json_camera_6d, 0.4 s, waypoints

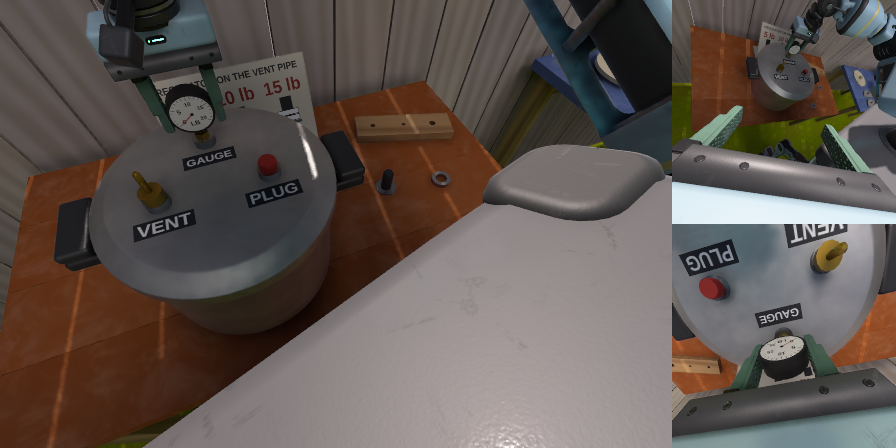R -184 -141 412, -1 54 84, -93 30 -20, 55. L -279 112 2, 24 -26 94, 95 -14 -28, 110. Base. Head -36 57. Camera 539, 0 -54 -84
{"right": {"position": [-0.184, -0.141, 0.412], "rotation": [0.360, 0.789, -0.498, -0.933, 0.302, -0.197], "gripper": 0.055}, "left": {"position": [-0.279, 0.112, 0.002], "rotation": [-0.202, -0.955, -0.215, 0.951, -0.139, -0.278], "gripper": 0.110}, "base": [0.000, 0.000, 0.000], "head": [-0.633, 1.001]}

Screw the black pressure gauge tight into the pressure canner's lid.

{"right": {"position": [-0.184, -0.142, 0.414], "rotation": [0.319, 0.797, -0.513, -0.948, 0.265, -0.178], "gripper": 0.067}, "left": {"position": [-0.279, 0.111, 0.002], "rotation": [-0.202, -0.956, -0.215, 0.951, -0.139, -0.278], "gripper": 0.110}, "base": [0.000, 0.000, 0.000], "head": [-0.631, 1.001]}
